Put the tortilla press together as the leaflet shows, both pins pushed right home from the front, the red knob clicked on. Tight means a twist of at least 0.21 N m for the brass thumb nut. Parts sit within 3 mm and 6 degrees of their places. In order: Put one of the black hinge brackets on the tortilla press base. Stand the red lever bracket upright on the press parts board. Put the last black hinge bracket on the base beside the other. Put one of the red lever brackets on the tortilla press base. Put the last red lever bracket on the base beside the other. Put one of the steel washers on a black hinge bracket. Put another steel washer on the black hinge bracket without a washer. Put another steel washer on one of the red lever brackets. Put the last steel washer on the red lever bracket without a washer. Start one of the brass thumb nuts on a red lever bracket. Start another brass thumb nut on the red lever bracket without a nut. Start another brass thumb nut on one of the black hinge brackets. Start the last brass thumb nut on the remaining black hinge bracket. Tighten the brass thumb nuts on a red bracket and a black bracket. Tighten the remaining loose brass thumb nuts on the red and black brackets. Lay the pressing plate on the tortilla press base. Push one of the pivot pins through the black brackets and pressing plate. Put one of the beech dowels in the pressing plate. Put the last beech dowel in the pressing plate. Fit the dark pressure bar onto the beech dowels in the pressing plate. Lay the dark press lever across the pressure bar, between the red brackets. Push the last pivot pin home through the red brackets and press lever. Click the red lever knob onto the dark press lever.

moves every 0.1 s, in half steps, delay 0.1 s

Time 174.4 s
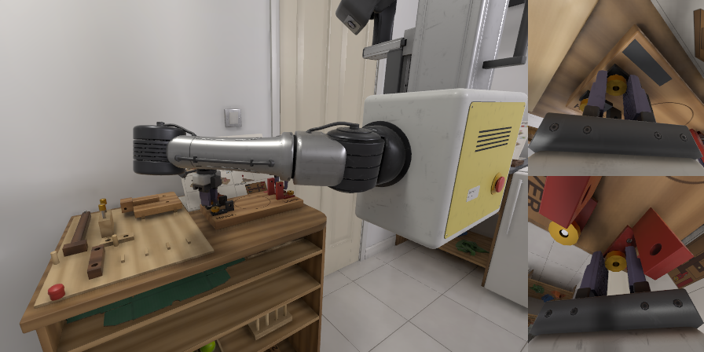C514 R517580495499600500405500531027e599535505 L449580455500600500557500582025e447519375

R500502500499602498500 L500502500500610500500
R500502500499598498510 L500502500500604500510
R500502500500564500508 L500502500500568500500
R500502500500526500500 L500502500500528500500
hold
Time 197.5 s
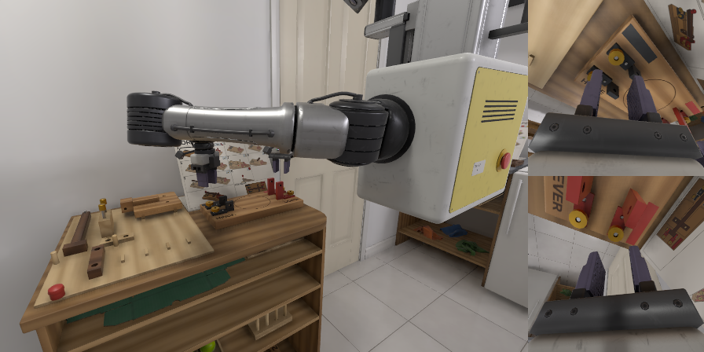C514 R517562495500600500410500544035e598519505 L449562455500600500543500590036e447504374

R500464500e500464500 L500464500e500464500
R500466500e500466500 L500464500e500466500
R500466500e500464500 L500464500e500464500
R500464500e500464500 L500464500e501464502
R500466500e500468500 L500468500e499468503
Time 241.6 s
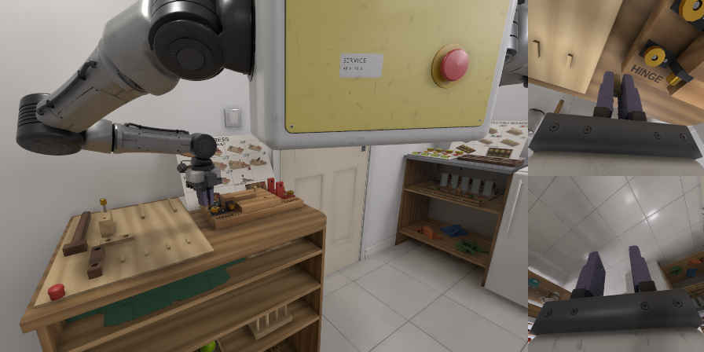C514 R612526460500600501490499599035e676478408 L456570429500600500570500571010e394507380

L603500565
L599502566
L597504571
L593506573
L584506570
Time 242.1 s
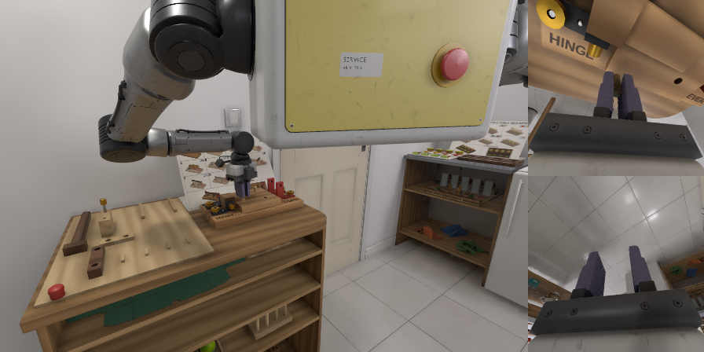C514 R612526460500600501490499599035e676477408 L483570448501600500571500571010e415516404

L568508564
L547508548
L528506532
L513504516
hold
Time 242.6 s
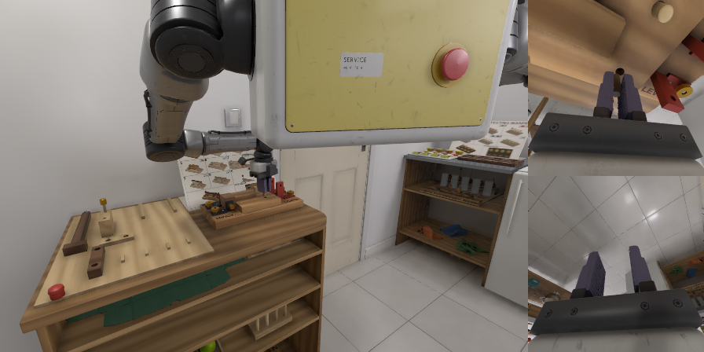C514 R612526460500600501490499599035e676477408 L500572463501600500571500571010e432519417

hold
hold
hold
L498508501499500503500
L498514501
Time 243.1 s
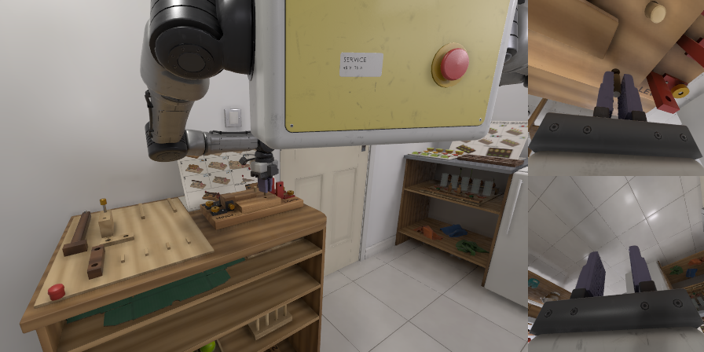C514 R612526460500600501490499599035e676477408 L500573464501600500571499571010e433519418

L500514500
L499510498
hold
L498502501
hold
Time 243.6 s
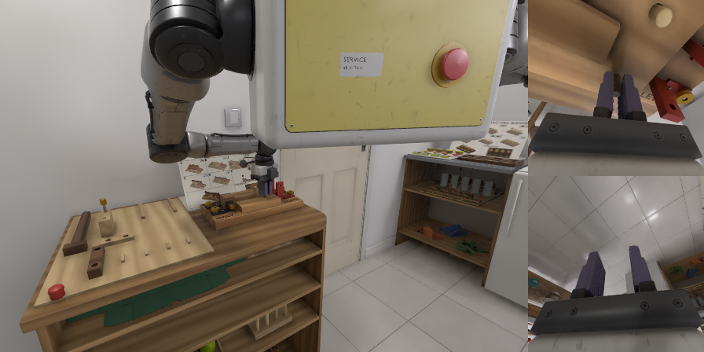C514 R612526460500600501490499599035e676477408 L500575464500600500571500571010e434520417

hold
L500506500
L500510500
L500512500
L500510500
hold
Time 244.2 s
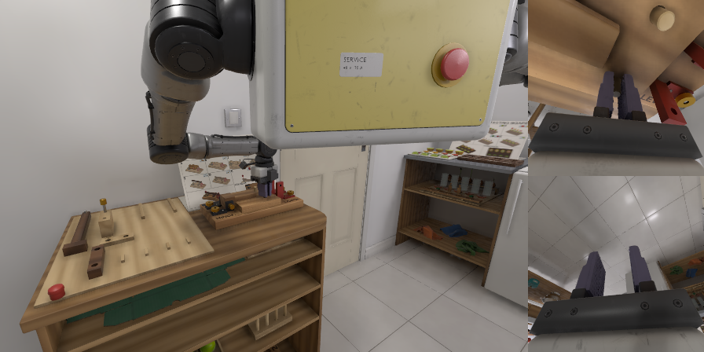C514 R612526460500600501490499599035e676477408 L500577464500600500571500571010e434521417

L500502500
hold
hold
L500502500500500500510
hold
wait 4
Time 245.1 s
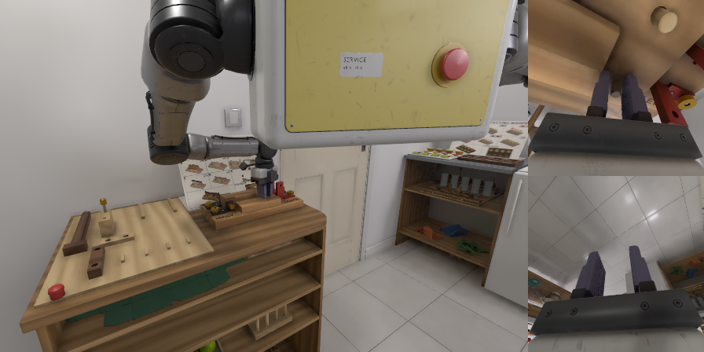C514 R612526460500600501490499599035e676477408 L500578464500600500571500571020e434521417

L500486500
L500464500
L492454497
L481458490
L459472473500502500500
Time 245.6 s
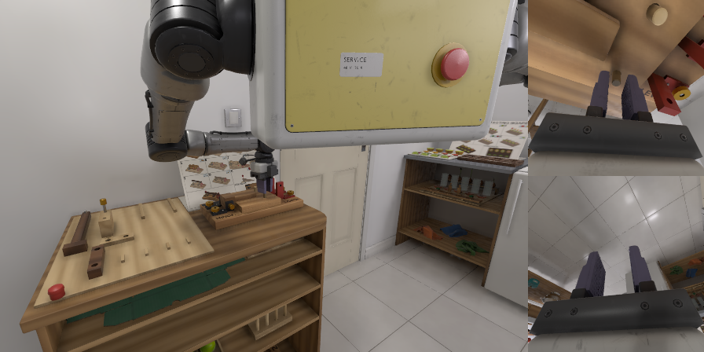C514 R612526460500600501490499599035e676477408 L499572464500600500571500571020e432518418

L433484455500504500500
L412494445500504500522
L403500439500506500500
L400504436498506501500
L400508436497506499500
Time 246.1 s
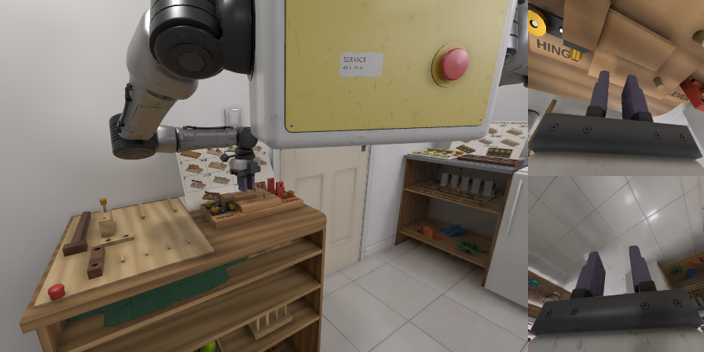C514 R612526460500600501490499599035e676477407 L483567453500600501573500569020e414514405

L400510438499508498500
L400510436500508500500e430462414
L400510436498508501500
L400512438498508501500
L400514436500510500500
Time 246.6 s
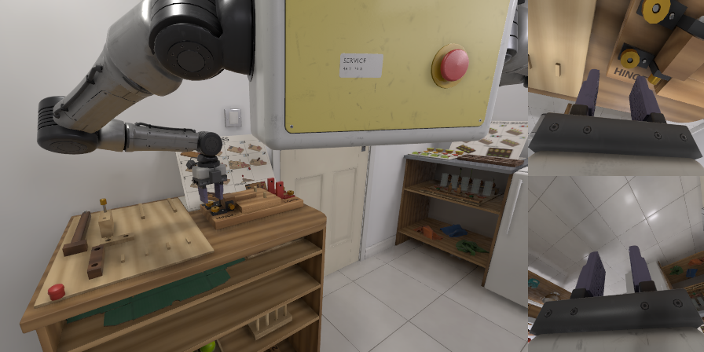C514 R612527460500600501490499599035e676478407 L456570436500600500577500564042e394506381

L400514436500510500500
L400514436500508500500
L402516437500508500500
L402516437500508500500
L400516436498506501500
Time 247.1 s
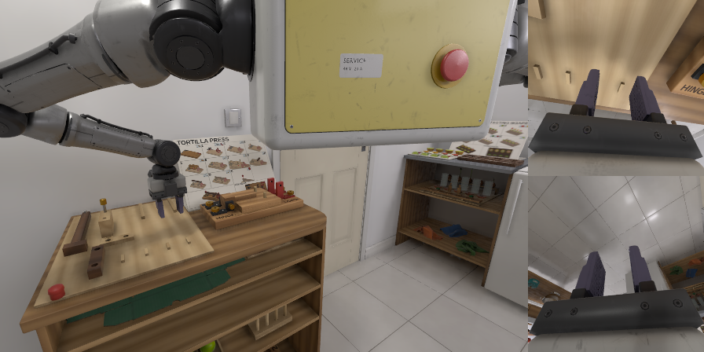C514 R612526460500600501490499599035e676478407 L427574416500600500583500556042e384493356

L400516438500506500500
L400516438500506500500
L406516440500504500500
L415514448501504502500
L432512458
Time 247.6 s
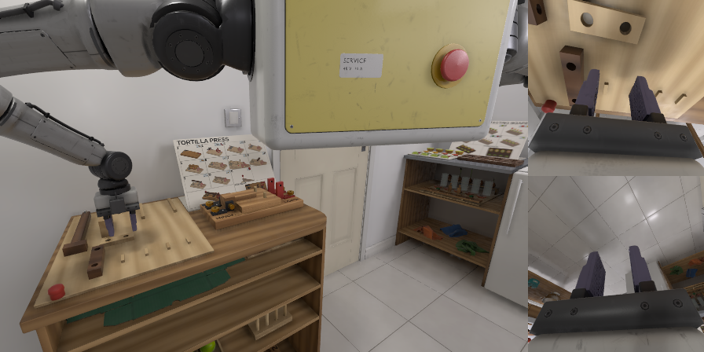C514 R612526460500600501490499599035e676478407 L400578399500600500586500551042e382480339

L454508471
L474504484
L491502493
hold
L500500500
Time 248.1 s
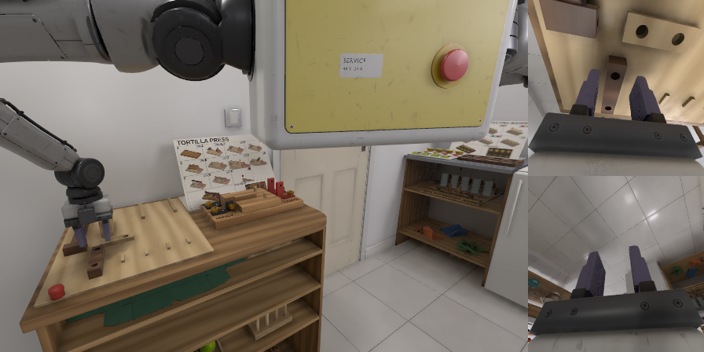C514 R612526460500600501490499599035e676478407 L389580392500600500586500550042e382476334

hold
L501510502
L500526500
L500536500
L501534502
